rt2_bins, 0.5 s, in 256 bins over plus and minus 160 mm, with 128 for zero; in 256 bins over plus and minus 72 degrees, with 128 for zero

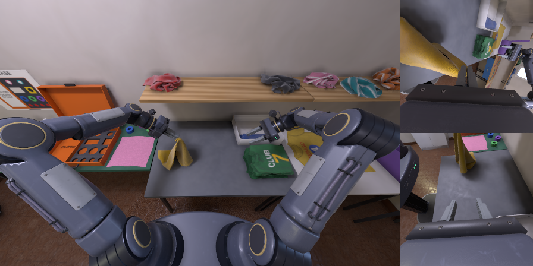R 498 -264 238, -1 76 -65, 100 1 0, 47. L 486 120 266, 0 -76 -65, 6 -65 76, 3. Base. Head 0 48. Camera 52 0 773, 67 0 -74, 0 -100 0

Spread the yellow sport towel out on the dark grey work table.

0 128 128 128 128 128 128 146 112 87 81 136 128 128 255 128 128 128 128 128
